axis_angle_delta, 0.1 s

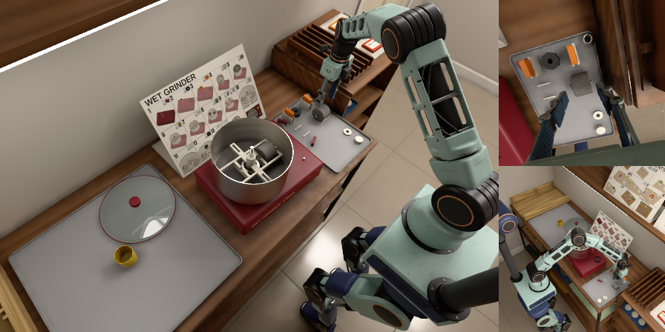R 543 -263 112, -1 0 -100, 0 -100 0, 61. Base. Camera 158 552 926, 37 -40 -84, -69 -72 4

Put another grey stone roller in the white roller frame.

position: 0.0 0.0 -1.0; rotation: 0.05 0.01 1.00 0.5
base: 0.0 0.0 0.0
